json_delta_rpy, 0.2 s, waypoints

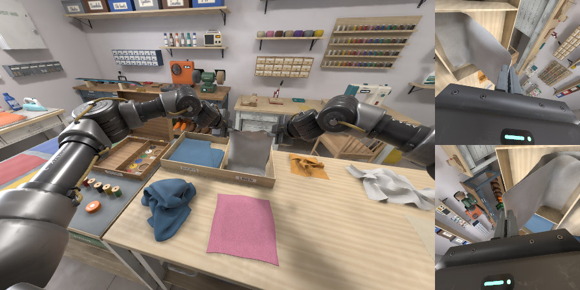R 737 -83 1118, 70 37 -61, -66 0 -75, 3. L 738 95 1118, 70 -38 -61, 66 0 75, 3. Base. Camera 136 20 1447, 80 19 -57, 23 -97 0

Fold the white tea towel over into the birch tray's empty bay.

{"right": {"position": {"x": 17.7, "y": -1.0, "z": -19.1}, "rotation": {"roll": -0.2, "pitch": -1.0, "yaw": 0.0}, "grip": 0.00}, "left": {"position": {"x": 18.3, "y": 0.0, "z": -19.6}, "rotation": {"roll": 0.2, "pitch": -1.0, "yaw": 0.0}, "grip": 0.00}}
